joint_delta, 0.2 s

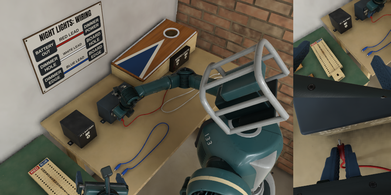R joints 68 29 -69 92 -129 94 73, 555 -143 54, 33 -11 -94, -29 -96 1, 11. L joints 25 56 27 125 -80 92 -30, 392 297 324, 60 -62 -50, -80 -48 -36, 110. Torso joints 351. Base. Camera 98 636 1088, 27 -65 -71, -93 -38 0

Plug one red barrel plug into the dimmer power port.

R514477522422570520451489 B500500500
